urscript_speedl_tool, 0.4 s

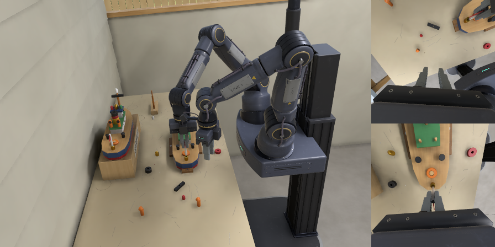R -67 788 1154, 1 100 -3, 100 0 5, 7. L 27 718 982, -1 100 1, 42 0 91, 27. Base. Camera 914, -4 51 86, 100 8 0

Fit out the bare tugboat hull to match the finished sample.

speedl(in_tool([0.002, -0.002, 0.024, 0.01, -0.03, -0.01]), a=5) # right
rq_move(255) # right
speedl(in_tool([0.000, 0.000, 0.000, 0.00, 0.00, 0.00]), a=5) # left
rq_move(193) # left
set_base([0.000, 0.000, 0.000])
